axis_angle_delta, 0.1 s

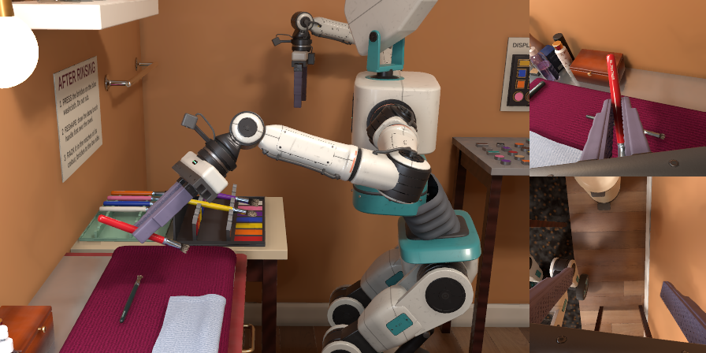R 338 -414 214, 0 0 -100, 0 -100 0, 128. L 481 723 169, 64 44 -63, 55 -83 -2, 13. Base. Camera 94 1713 580, 16 -95 -28, -99 -17 1

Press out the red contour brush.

right position: 0.0 0.0 0.0
left position: -2.2 4.8 0.6; rotation: 0.31 -0.67 0.67 4.1; gripper: 0.0
base: 0.0 0.0 0.0
